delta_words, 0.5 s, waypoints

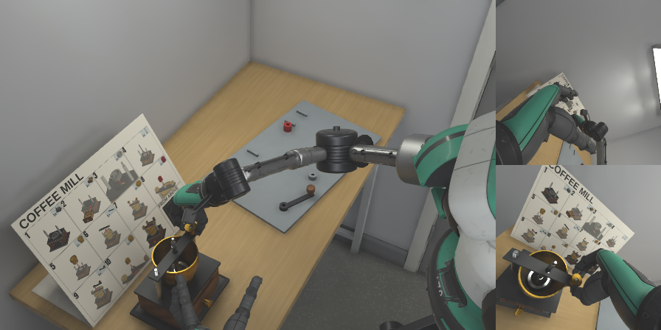R -121 905 765, 0 100 0, -80 0 60, 19, tips 14 29 124, 24 63 125, 6 64 124, -10 43 56, -22 42 51. L -44 700 479, 6 -17 98, 99 -12 -8, 96, tips 15 12 123, 21 -106 124, 4 -106 125, -13 -107 122, -28 -104 102. Base. Camera 1096, 0 69 73, 100 0 0

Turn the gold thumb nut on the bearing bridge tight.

R right 0 open 12t501493500i500507500m500507500r500499501l501499501 B500500500
